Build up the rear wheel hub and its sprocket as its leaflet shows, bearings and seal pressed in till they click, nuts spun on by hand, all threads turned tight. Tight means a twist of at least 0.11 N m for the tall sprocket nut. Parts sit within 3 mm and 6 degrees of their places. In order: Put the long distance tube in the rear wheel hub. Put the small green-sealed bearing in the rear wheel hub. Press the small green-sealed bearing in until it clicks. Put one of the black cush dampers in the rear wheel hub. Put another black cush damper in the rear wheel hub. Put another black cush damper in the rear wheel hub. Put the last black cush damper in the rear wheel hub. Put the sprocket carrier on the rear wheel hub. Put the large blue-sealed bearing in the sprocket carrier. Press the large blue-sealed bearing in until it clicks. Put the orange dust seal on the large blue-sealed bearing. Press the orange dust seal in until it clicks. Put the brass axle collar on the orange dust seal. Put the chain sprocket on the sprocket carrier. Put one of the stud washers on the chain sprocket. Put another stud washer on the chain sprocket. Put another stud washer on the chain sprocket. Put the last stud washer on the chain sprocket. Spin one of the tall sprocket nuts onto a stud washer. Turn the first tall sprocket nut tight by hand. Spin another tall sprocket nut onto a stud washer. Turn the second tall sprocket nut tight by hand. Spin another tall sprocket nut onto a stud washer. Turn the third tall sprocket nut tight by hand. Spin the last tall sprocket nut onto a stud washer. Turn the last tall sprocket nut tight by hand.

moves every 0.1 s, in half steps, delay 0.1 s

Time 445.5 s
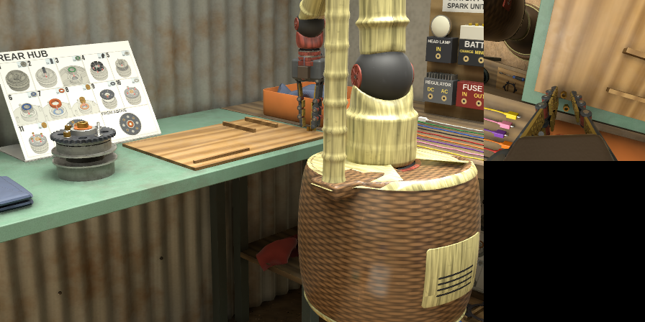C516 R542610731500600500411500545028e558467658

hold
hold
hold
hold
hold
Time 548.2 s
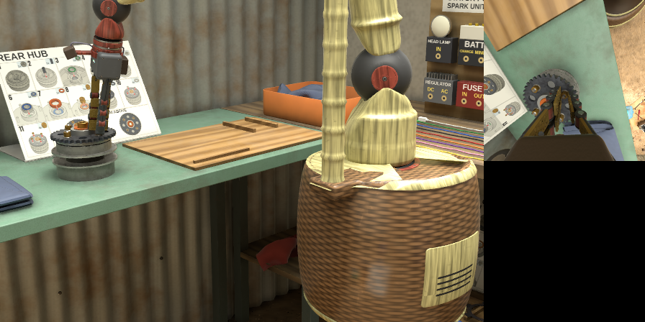C516 R410587630480597512526517405014e515469614

Re488494498
hold
hold
hold
R503496503502498501507
hold
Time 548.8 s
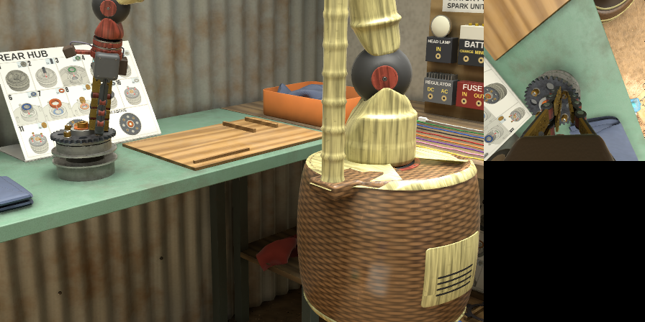C516 R410587630481597512524517404013e515468614

hold
hold
hold
hold
hold
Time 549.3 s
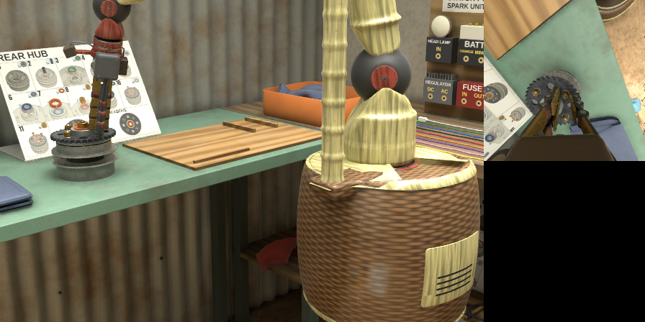C516 R410587631480597513524517405021e515468614

hold
hold
R501492498508464494500
R501488498517426488500
R501488498521404484500
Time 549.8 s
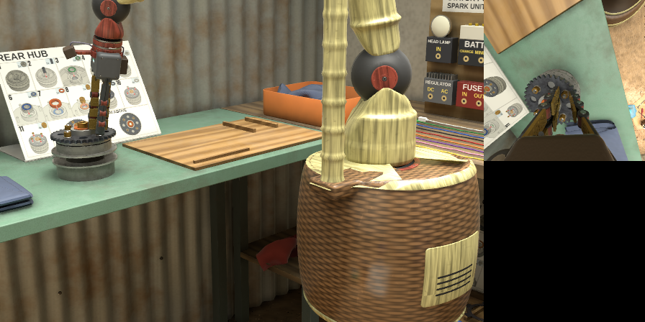C516 R410586630481597514548521415021e515468614

R504490498523402482500
R503494500521402481500
R503494500521402481500
R503498500519400480500
R503500500519400480500
